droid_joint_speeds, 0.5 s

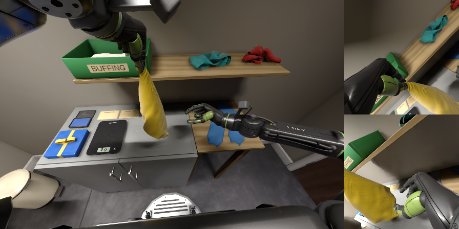R joints 69 74 -92 127 -10 -3 161, 415 -105 1009, -2 95 -30, 100 2 -1, 19, tips 15 23 125, 15 71 126, 6 43 74, -10 40 66, -22 39 60. L joints 117 31 -71 118 75 -98 70, 418 52 1235, 27 2 -96, -94 23 -26, 0, tips 16 -39 125, 16 -52 126, 6 -45 63, -10 -43 56, -22 -42 51. Torso joints 413. Base. Camera 100 -8 1380, 67 -5 -74, -8 -100 0

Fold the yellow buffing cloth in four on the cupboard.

[0.00, 0.00, 0.00, 0.00, 0.00, 0.00, 0.00, 0.80, 0.000, 0.000, 0.000, 0.000, 0.000, 0.000, 0.000, 0.000, 0.000, 0.000, 0.000, 0.000, 0.000, 0.000, 0.000, -0.12, 0.15, 0.11, 0.09, 0.03, 0.30, -0.56, 1.00, 0.000, 0.000, 0.000, 0.000, 0.000, 0.000, 0.000, 0.000, 0.000, 0.000, 0.000, 0.000, 0.000, 0.000, 0.000, 0.000, 0.000, 0.000, 0.000]
